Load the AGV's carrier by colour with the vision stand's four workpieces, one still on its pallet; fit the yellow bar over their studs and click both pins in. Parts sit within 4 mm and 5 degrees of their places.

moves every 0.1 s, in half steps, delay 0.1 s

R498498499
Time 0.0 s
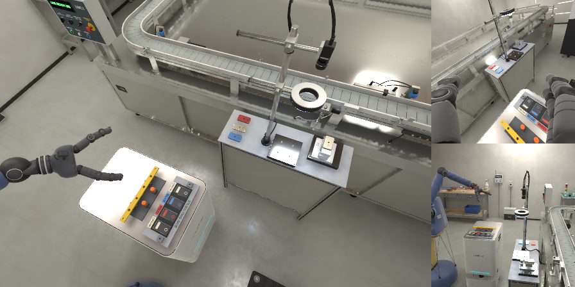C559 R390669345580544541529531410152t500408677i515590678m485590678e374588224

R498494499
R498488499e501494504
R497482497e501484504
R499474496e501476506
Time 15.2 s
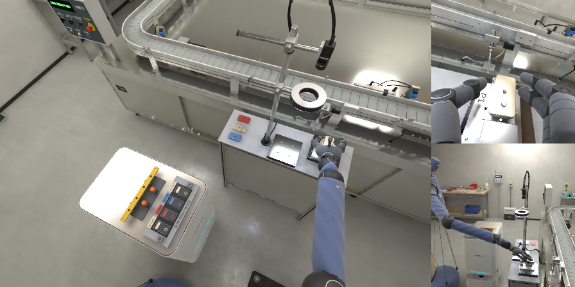C559 R629757401539550578592482465060t500458676i515540678m485540678e556677236

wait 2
R498494499
hold
Rt500508500i500492500m500492500
R498496499500496498500t500512500i500488500m500488500
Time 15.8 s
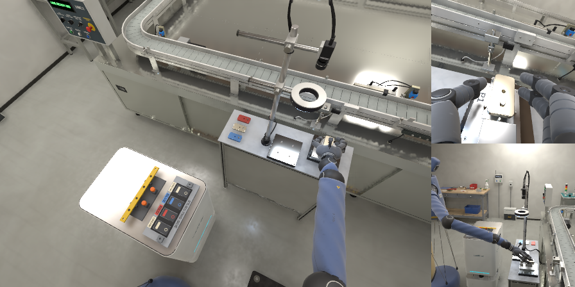C559 R629757401539550578592482465060t500458676i515540678m485540678e556677235

Rt500512500i500488500m500488500e487516515
R497496497500498500500t500511500i500488500m500488500
Rt500501499i500500499m500499499
Rt500506497i500498498m500494497
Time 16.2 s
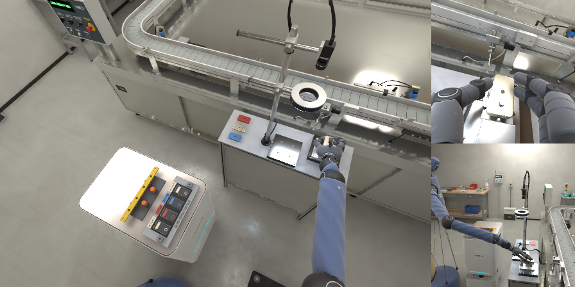C559 R629757401537550578593482467036t500470677i515527678m485531679e556677235

Rt500513495i500495497m500489496
hold
Rt500514496i500493499m500486497
Ri500495499m500484496
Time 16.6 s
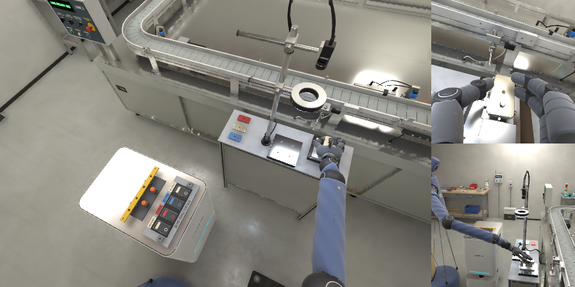C559 R629757401537550578593482468032t500472675i515522675m485531678e556678235

Rt500513496i500496500m500483496
R498496499i500497500m500482496
Rt500513496
hold
Rt500513496i500499500m500480495
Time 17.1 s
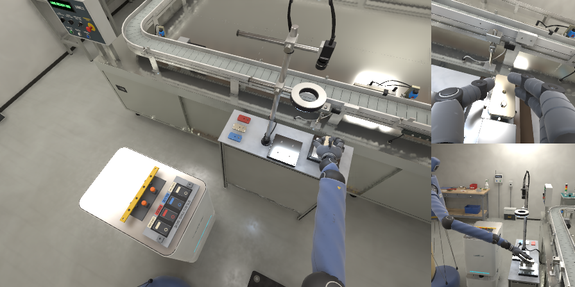C559 R629757401537550578593482468028t500473675i515517675m485532678e556678235

R498482499
R498456499e496510501
R487436491500498500500e504510481
R469432475500494500500e512506458
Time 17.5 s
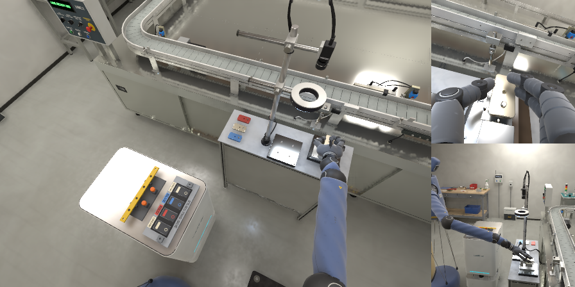C559 R629753401537550578593482467028t500474675i515516675m485532678e556678234

R451444460502488500500e518500440
R431470447502482500500
R417490438502478500500
R414496434502476500500
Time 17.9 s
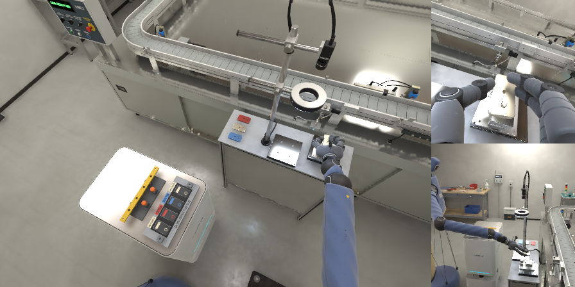C559 R619743393531550581595482475028t500474675i515516675m485532678e562676218

R413498437502476500500
R411500439502476501500
R408502444502474501500
R405504449502474501500
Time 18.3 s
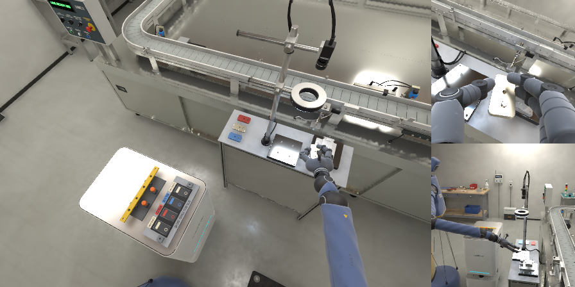C559 R600743379518548586598481490028t500474675i515516675m485532678e567668200

R403506456502474501500e508470465
R400506461502472501500
R399508465502472501500
R396512470502474501500
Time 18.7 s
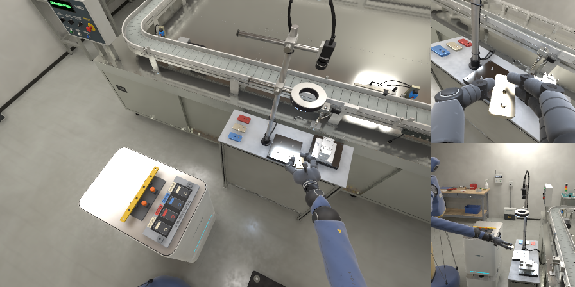C559 R579745369501547588598481508028t500474675i515516675m485532679e570660190

R397512474502474501500
R396512478502472501500
R395514482502472501500
R396514486502474501500
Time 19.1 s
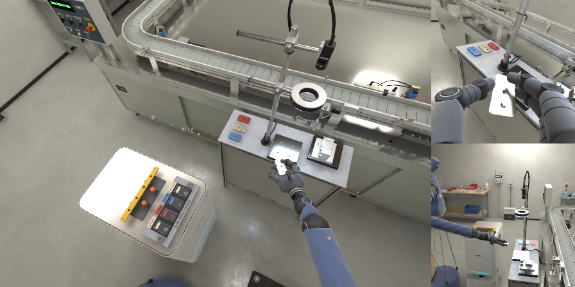C559 R557748362484546588595481527028t500474675i515516675m485532679e570659187

R396514486502474501500
R396514486502472501500
R398514488502474501500e496522515
R396514486502474501500e495524520
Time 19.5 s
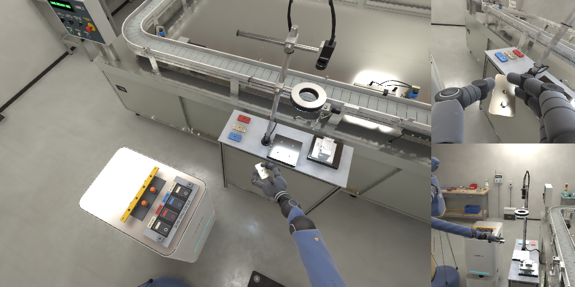C559 R534752359467544584588481544028t500474675i515516675m485532679e569662188

R396514488502474501500e493528522
R396516488502474501500
R396514488502474501500
R396512486500474502500
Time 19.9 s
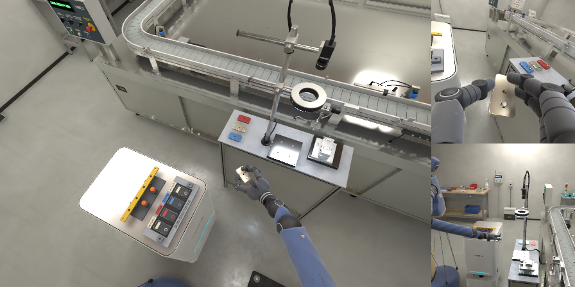C559 R510756357451542577578481560028t500474675i515516675m485532679e568668192

R400512487500474500500
R398514488502474500500
R396514488502474501500e487534538
R396514488500474502500t500512497m500479494
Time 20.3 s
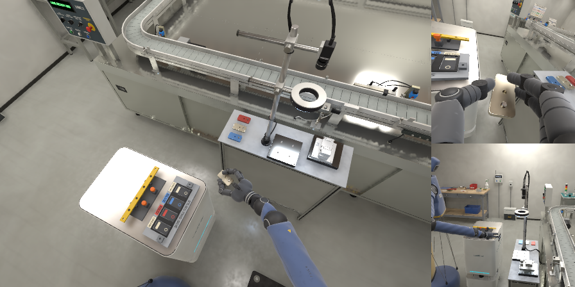C559 R488759354437541566565481573028t500474675i515516675m485532679e565675198

R396514488500474502500
R398514488500476502500
R398514488500476502500
R401514489500476502500e478534553
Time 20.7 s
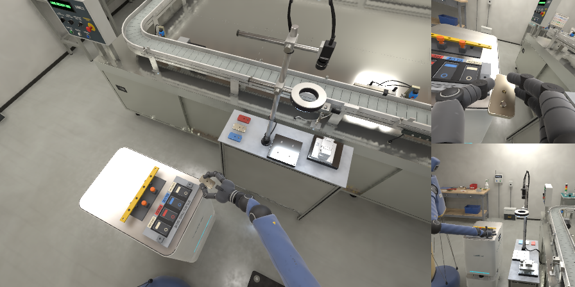C559 R464763351425539553550481584028t500473676i515516675m485532678e562684207

R406518488500480500500
R414522486500484500500
R426524485500490500500
R441524486
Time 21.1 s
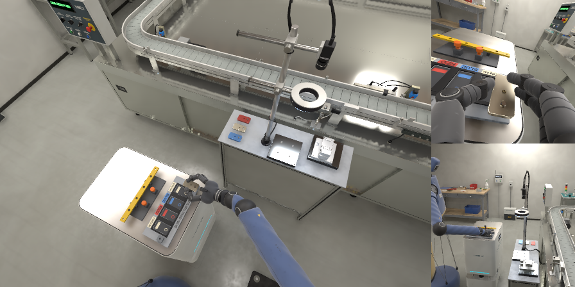C559 R443768348417538542537481591028t500473676i515516675m485532678e556691216

R460518487500498500500
R482506492
hold
hold
